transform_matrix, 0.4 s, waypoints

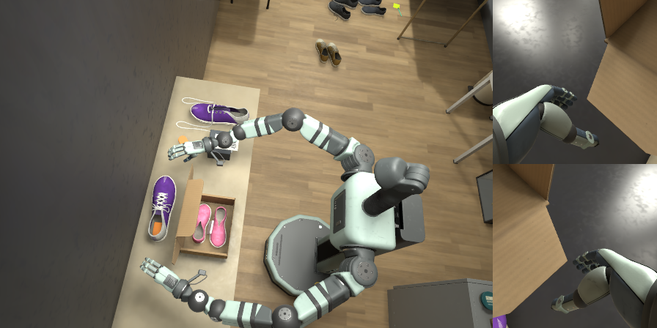R 776 -139 1133, 68 33 -65, 59 28 76, 70, tips 13 -2 104, 18 80 105, 4 80 105, -11 81 102. L 769 284 1139, 70 -30 -64, -59 26 -77, 70, tips 13 2 105, 18 -80 105, 3 -80 105, -11 -81 102. Base. Camera 539 381 2364, -3 -40 -91, -99 -13 9
right matrix: -0.432 0.588 0.684 0.776 0.902 0.282 0.327 -0.139 -0.001 0.758 -0.652 1.133; gripper: 0.070; thumb: 0.013 -0.002 0.104; index: 0.018 0.080 0.105; middle: 0.004 0.080 0.105; ring: -0.011 0.081 0.102
left matrix: -0.399 -0.588 0.704 0.769 -0.917 0.257 -0.305 0.284 -0.002 -0.767 -0.641 1.139; gripper: 0.070; thumb: 0.013 0.002 0.105; index: 0.018 -0.080 0.105; middle: 0.003 -0.080 0.105; ring: -0.011 -0.081 0.102
base: 0.000 0.000 0.000

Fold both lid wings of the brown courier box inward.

right matrix: -0.431 0.586 0.686 0.769 0.902 0.282 0.326 -0.130 -0.002 0.760 -0.650 1.133; gripper: 0.069; middle: 0.004 0.081 0.106
left matrix: -0.399 -0.577 0.713 0.764 -0.917 0.257 -0.305 0.275 -0.007 -0.775 -0.632 1.139; middle: 0.003 -0.079 0.105
